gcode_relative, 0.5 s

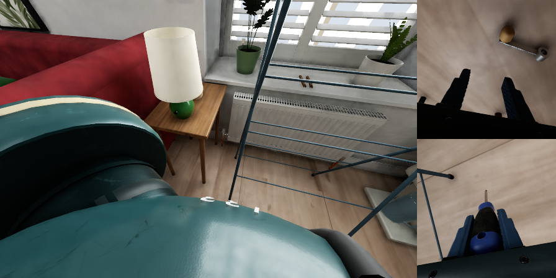R 343 -307 259, 30 -36 -88, -92 -36 -16, 32. L 108 356 105, 30 -8 -95, 25 97 -1, 48. Base. Head 42 48. Camera 88 53 995, 50 45 -74, 67 -74 0

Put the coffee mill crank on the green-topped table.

T1 G91 G1 X0.0 Y0.0 Z0.0 A0.0 B0.0 C0.0 S0.0
T2 G91 G1 X-33.0 Y28.1 Z4.3
